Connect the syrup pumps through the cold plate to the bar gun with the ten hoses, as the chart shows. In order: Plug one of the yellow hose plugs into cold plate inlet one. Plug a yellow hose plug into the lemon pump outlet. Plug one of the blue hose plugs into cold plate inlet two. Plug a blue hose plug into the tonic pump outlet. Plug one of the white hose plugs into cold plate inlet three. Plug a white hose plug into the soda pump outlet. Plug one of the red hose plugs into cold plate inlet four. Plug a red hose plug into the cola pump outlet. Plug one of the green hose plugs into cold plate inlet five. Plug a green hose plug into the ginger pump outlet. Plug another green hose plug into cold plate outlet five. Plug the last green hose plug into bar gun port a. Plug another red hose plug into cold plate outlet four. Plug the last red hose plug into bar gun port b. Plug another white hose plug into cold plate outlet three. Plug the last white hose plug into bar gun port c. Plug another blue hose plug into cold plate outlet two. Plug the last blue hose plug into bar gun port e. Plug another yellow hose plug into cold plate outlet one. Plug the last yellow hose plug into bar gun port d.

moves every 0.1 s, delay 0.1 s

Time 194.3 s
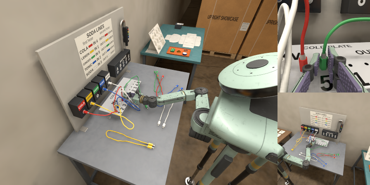C542 R473711478414515548549498587017e616688453

hold
hold
hold
R500501500
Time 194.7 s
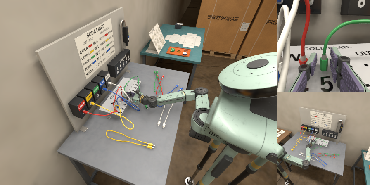C542 R473710478414514548548498587028e616688453

R504500497
R508499495
R507499496e509515494
Re506532491
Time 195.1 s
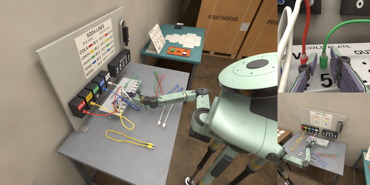C542 R475710477414514548549498587028e617689452

Re503539489
Re501538488
Re499538487
Re498538486
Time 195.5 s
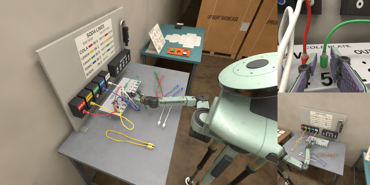C542 R475710476414514548548498587028e619707447

Re496537485
Re494536483
R506499497498500498504e500521488
R519497490496499494500e516491498
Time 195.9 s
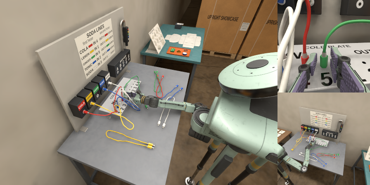C542 R476710476414516548548498587028e617719441

R530495483492498487500e527459509
R534494482488498479500e525433517
R533494481484497473500e517416520
R534491480482496469500e510403517
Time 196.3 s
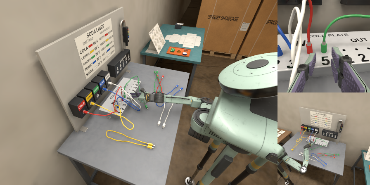C542 R488708470419539543546499589032e626705444

R534485480481497469524e498408511
R526477485477503473500e485422509
R516473490473511477500e473439509
R510469495472517479500e463448509
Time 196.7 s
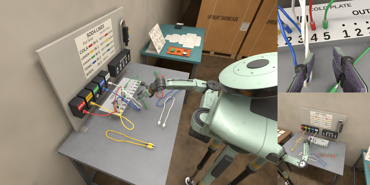C542 R500701463442578525548508587041e626670449

R510469498473520480500e461456507
R517481501476522479500e468465503
R525495504478523478500e474473501
R525511504481524476500e474483502
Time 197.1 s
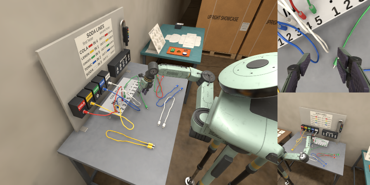C542 R508692463477597502578518560056e611650452

R519522503484523476500e470491505
R512530502488519479500e472499506
R506531502493513486500e480503505
R503525501497507492500
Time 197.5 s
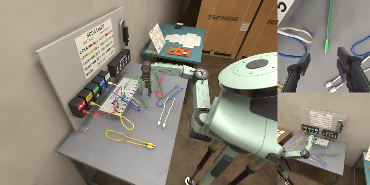C542 R514703464503599486594502535056e600649454

R501516500
R500508500
hold
hold
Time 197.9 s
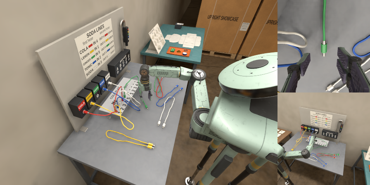C542 R514707464505599485594500533056e599650454

R500500500
R500501500500500500476
R500506500
R500513500
R500520501
R500525501e501512503
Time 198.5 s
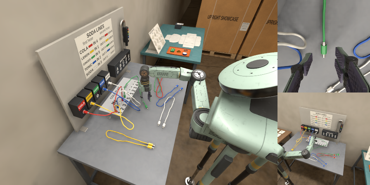C542 R514710464505599485594500533043e599652455

R500525501e501509502
R500522500
R500517500
R500512500
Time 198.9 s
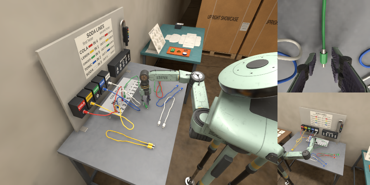C542 R514720464505599485594500533032e600656456

R500508500
R500506500
hold
hold
